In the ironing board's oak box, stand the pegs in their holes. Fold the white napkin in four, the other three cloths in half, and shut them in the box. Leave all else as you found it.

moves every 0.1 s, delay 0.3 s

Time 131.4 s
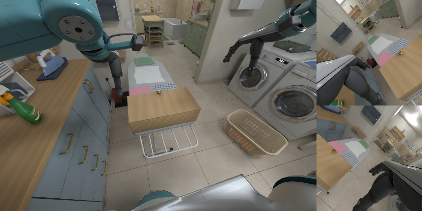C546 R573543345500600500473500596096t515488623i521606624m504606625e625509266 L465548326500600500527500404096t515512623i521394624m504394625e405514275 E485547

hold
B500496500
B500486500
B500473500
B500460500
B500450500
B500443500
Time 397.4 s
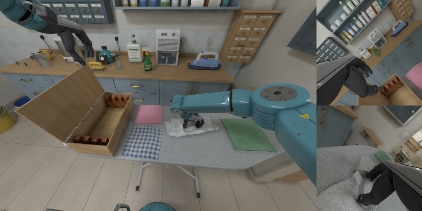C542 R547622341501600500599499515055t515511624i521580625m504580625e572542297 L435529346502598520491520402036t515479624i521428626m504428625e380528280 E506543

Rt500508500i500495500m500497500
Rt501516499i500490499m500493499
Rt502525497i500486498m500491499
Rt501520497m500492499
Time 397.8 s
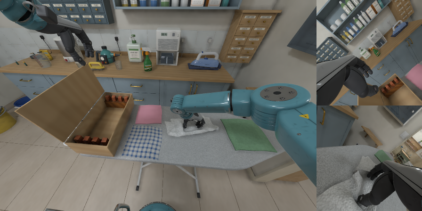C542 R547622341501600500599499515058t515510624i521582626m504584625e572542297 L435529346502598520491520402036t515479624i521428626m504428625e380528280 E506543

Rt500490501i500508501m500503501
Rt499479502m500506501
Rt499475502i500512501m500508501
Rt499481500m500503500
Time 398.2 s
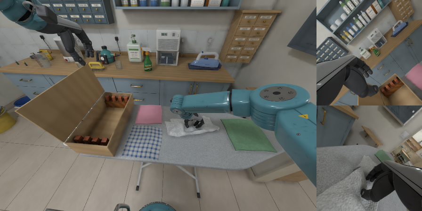C542 R547622341501600500599499515026t516531622i521569624m504575624e572542297 L435529346502598520491520402036t515479624i521428626m504428625e380528280 E506543

Rt499486499i500501500
Rt500490499m500499500
Rt500494500
Rt500497500
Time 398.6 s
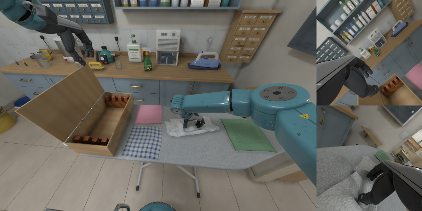C542 R547622341501600500599499515058t515509624i521582625m504582625e572542297 L435529346502598520491520402036t515479624i521428626m504428625e380528280 E506543

Rt500500501
Rt500502500
Rt500503500
Rt500504500
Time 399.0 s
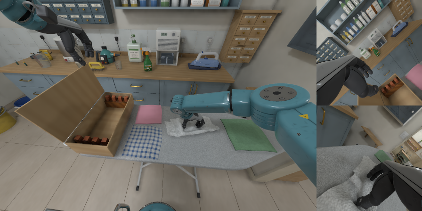C542 R547622341501600500599499515061t515505624i521581626m504581625e572542297 L435529346502598520491520402036t515479624i521428626m504428625e380528280 E506543

Rt500505500
Rt501506500
R500500499t501507500
R501498500t501507500
R501494500500501500500t500506500e499494501
R500490500t500502500e499491501
R499489500500501500500t499499500
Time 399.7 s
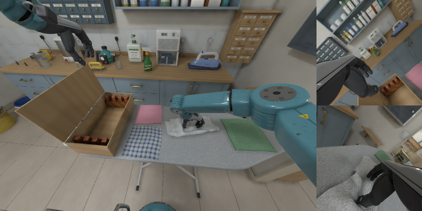C542 R547622341501600500599499515057t515509624i521581626m504581625e572542297 L435529346502598520491520402036t515479624i521428626m504428625e380528280 E506543

R500490498t500501500i500499500
R501492495t500506500i500496500m500498500
R501495492t500501500i500499500m500499500
R501498488i500499500m500499500
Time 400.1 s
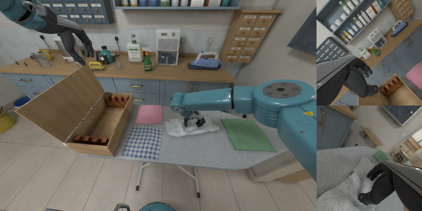C542 R547618341501600500599499514053t515513624i521581626m504581625e572539297 L435529346502598520491520402036t515479624i521428626m504428625e380528280 E506543

R501500487m500499500
R502501487
R502502489
R501505492
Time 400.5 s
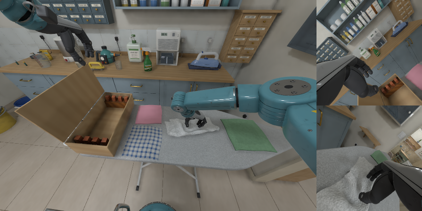C542 R547617337501600500599499514049t515515624i521579626m504580625e575537296 L435529346502598520491520402036t515479624i521428626m504428625e380528280 E506543

R500508494
R501508496
R501507496
R501506495
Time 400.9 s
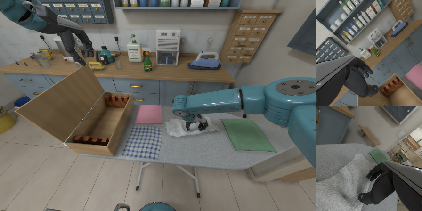C542 R548618333501600500599499514050t515515624i521579626m504579625e577538296 L435529346502598520491520402036t515479624i521428626m504428625e380528280 E506543

R501505495
R501504496
R501503495
R501503495
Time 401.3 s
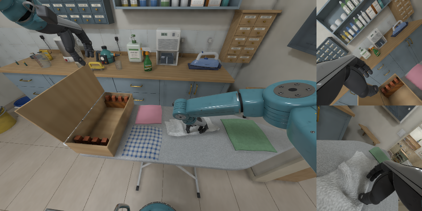C542 R548621331501600500599499514050t515514624i521579626m504579625e578540296 L435529346502598520491520402036t515479624i521428626m504428625e380528280 E506543

R501503495
R500503497
R500502498
hold
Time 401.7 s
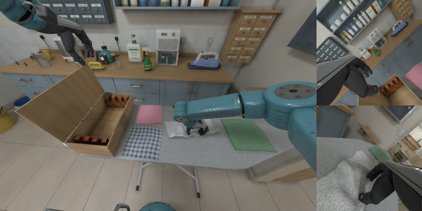C542 R549622329501600500599499514049t515515624i521579626m504579625e578540296 L435529346502598520491520402036t515479624i521428626m504428625e380528280 E506543

R500502499
Rt498499501
hold
hold
R500502499500500501500t497499500
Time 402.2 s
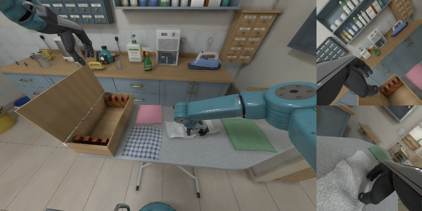C542 R549622328501600500599499514049t516515624i521579626m504579625e579540296 L435529346502598520491520402036t515479624i521428626m504428625e380528280 E506543

R500501499499499502500
R500500499499498504500e507495498
R501499498499496505500t498498499i500501499
R501499498499494504500t500499499
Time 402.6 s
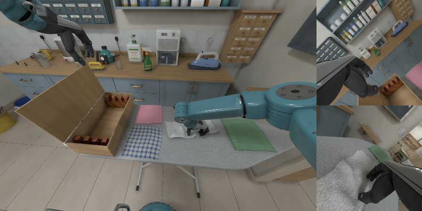C542 R549622328500600500599500514049t516515625i521579626m504579625e579540295 L435529346502598520491520402036t515479624i521428626m504428625e380528280 E506543

R500500498499492503500t501500500
R500500498500492501500
R500500498501492499500t501501500i500499501
R499501498501494497500
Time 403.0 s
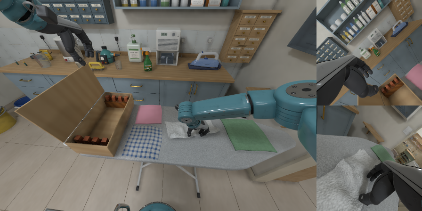C542 R549622327494600498597507522051t514513624i521580625m504579625e584538294 L435529346502598520491520402036t515479624i521428626m504428625e380528280 E506543

R499502499501497496500
R498502499501498496500
R499502499501498497500
R499502499501499498500i500498500
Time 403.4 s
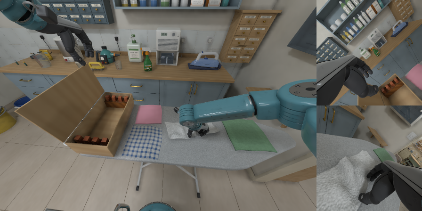C542 R549622327497600499595503530050t515515624i521580626m504579625e583538294 L435529346502598520491520402036t515479624i521428626m504428625e380528280 E506543

R500502500500500498500
R500502500500500499500
hold
Rt500499501
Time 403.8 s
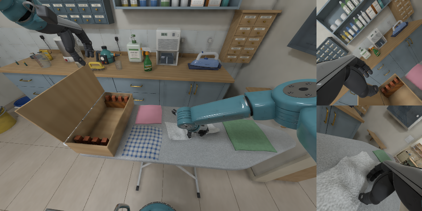C542 R549622327501600500595499532049t515515624i521579626m504579625e581538295 L435529346502598520491520402036t515479624i521428626m504428625e380528280 E506543

hold
Rt500502500i500498500m500499500
Rt501512499i500492499m500496500
Rt501521496i500486498m500493499
Rt502522495i499486497m500492498
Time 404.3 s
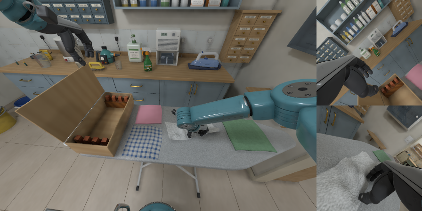C542 R549622327501600501595499532048t515515625i521578626m504579625e582538295 L435529346502598520491520402036t515479624i521428626m504428625e380528280 E506543

Rt501516496i499489498m500492498
R500500500t500504500i500496500m500495500
Rt499498502i500500501
Rt499496502i500502501m500500501
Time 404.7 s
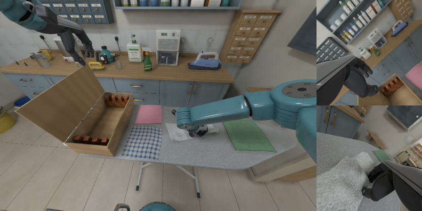C542 R549623326501600500595499532019t516534621i521565623m504571624e581538295 L435529346502598520491520402036t515479624i521428626m504428625e380528280 E506543

Rt499491502i500505501m500502501
Rt499489502i501507501m500504501
Rt499489502i501508501
Rt500490501i500506501
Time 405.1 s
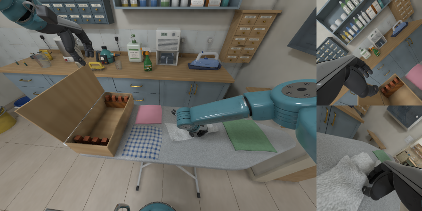C542 R549622326501600501595499532019t516532623i521565624m504569625e581538295 L435529346502598520491520402036t515479624i521428626m504428625e380528280 E506543

Rt500492501i500505501
Rt500492501i500501500
Rt500498501i500499500m500498500
Rt500506499i500495499
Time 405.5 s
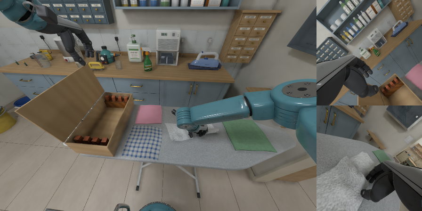C542 R549622327501600501595499532034t515523624i521572626m504572625e581538295 L435529346502598520491520402036t515479624i521428626m504428625e380528280 E506543

Rt501518496i500488497m500495498
Rt502528491i499483495m500492497
Rt503525492i499485496m500492498
Rt502518493i499488496m500493498
Rt501510497i500491498m500495499
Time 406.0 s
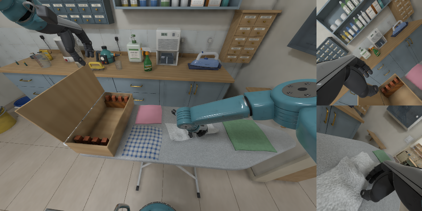C542 R549622326501600500595499532019t515532622i521564624m504568624e581538295 L435529346502598520491520402036t515479624i521428626m504428625e380528280 E506543

Rt501508497m500496500
R500501500t501505499i500493499m500498501
Rt500501501i500495500m500500502
Rt499498502i500497500
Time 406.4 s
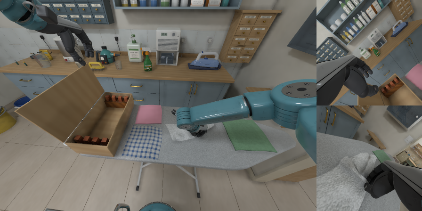C542 R549622326501600501595499532000t516545619i521559623m504560622e581538295 L435529346502598520491520402036t515479624i521428626m504428625e380528280 E506543

Rt499496502i500499500
Rt499496502m500500501
Rt500496502i500500501
Rt500496501i500501501m500501501
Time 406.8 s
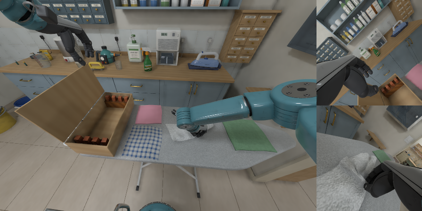C542 R549622327501600501595499532001t516542622i521557624m504559624e581538295 L435529346502598520491520402036t515479624i521428626m504428625e380528280 E506543

Rt500497501
Rm500499500
Rm500499500
hold
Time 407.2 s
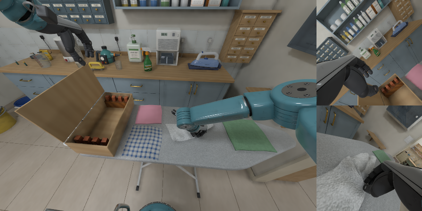C542 R549622327501600501595498532005t515538623i521557625m504559625e581538295 L435529346502598520491520402036t515479624i521428626m504428625e380528280 E506543

Rt501506498i500496499m500498499
Rt502515495i500490497m500495498
Rt502522490i499486494m500493496
Ri499486494m500494497
hold
Rt502518492
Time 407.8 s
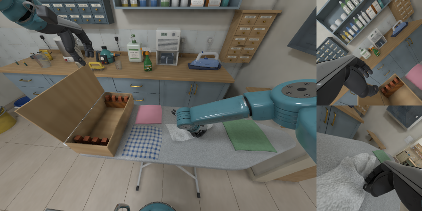C542 R549622326501600501595498532000t516542622i521556624m504554623e581538295 L435529346502598520491520402036t515479624i521428626m504428625e380528280 E506543

Rm500499500
Rt502519491i499485494
Rm500499500
hold
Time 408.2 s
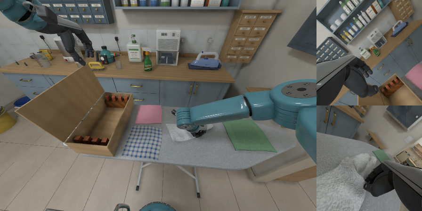C542 R549623326501600501595499532000t516543622i521556624m504551621e581538295 L435529346502598520491520402036t515479624i521428626m504428625e380528280 E506543

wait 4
R500499500
R500497500
R500493500m500499500
R500490500
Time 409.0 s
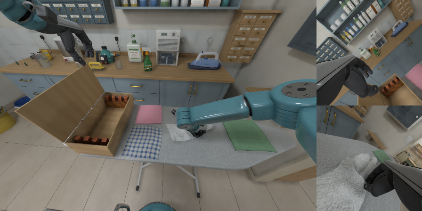C542 R549622326501600501595499532000t515543622i520556624m504551621e581538295 L435529346502598520491520402036t515479624i521428626m504428625e380528280 E506543

R500489501i500484494
R500488501500501500500
R500488502500502500500e499490500
R500488503500503500500t503520491m501499500
